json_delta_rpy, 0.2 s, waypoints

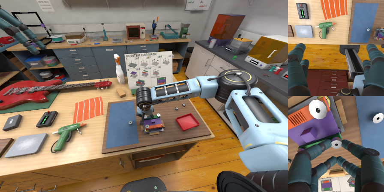R 463 -84 953, 27 -10 -96, 36 93 0, 15, tips 19 -14 131, 19 17 131, -19 7 128, -19 -5 128. L 476 304 1351, 0 0 -100, 0 -100 0, 112, tips 19 66 131, 19 -66 131, -19 -66 131, -19 66 131. Base. Head -10 45. Camera 134 -14 1448, 69 -12 -71, -17 -98 0

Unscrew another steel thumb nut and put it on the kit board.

{"right": {"position": {"x": -1.7, "y": -2.7, "z": 3.5}, "rotation": {"roll": 0.0, "pitch": 0.1, "yaw": -13.5}, "grip": 0.15, "thumb": {"thumb_x": 0.0, "thumb_y": -2.0, "thumb_z": 0.0}, "index": {"index_x": 0.0, "index_y": 2.0, "index_z": 0.0}, "middle": {"middle_x": 0.0, "middle_y": 2.0, "middle_z": 0.0}, "ring": {"ring_x": 0.0, "ring_y": -2.0, "ring_z": 0.0}}, "left": {"position": {"x": 0.0, "y": 0.1, "z": 0.0}, "rotation": {"roll": 0.0, "pitch": -0.1, "yaw": 0.0}}, "base": {"forward": 0.0, "left": -0.1, "turn_left": 0.0}}
